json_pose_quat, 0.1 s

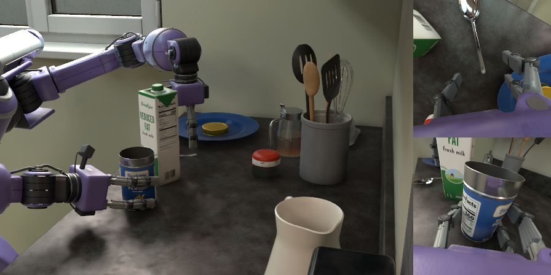R 590 -247 1018, 68 68 -26, 71 -71 0, 78. L 657 61 1030, 0 0 -100, -42 91 0, 98. Camera 893 -1388 1563, -12 93 -34, 99 12 -1
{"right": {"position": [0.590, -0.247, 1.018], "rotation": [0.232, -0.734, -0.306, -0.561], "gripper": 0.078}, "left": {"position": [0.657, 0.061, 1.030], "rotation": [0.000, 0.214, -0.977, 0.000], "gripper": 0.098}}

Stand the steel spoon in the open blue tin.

{"right": {"position": [0.590, -0.246, 1.019], "rotation": [0.232, -0.733, -0.306, -0.561], "gripper": 0.068}, "left": {"position": [0.656, 0.062, 1.015], "rotation": [0.000, 0.257, -0.967, 0.000], "gripper": 0.058}}
